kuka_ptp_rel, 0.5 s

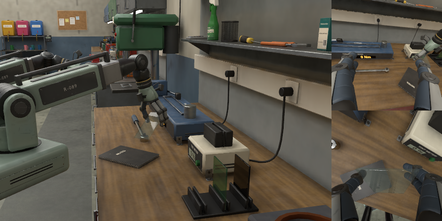R joints 15 100 58 -6 -86 89, 556 -338 163, 22 -17 -96, -27 -96 11, 83, tips 0 -55 145, 12 44 146, -12 48 146. L joints 3 100 11 65 -62 25, 613 7 316, 57 -77 -29, -79 -61 6, 126, tips 0 75 145, 12 -74 147, -12 -74 147. Torso joints 703. Camera -502 -1063 520, 82 52 -24, 54 -84 0

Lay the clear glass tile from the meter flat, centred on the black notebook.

R: PTP_REL {A1 -5.37, A2 -5.37, A3 25.4, A4 2.91, A5 -9.70, A6 -4.50}
R: GRIP(68.2)
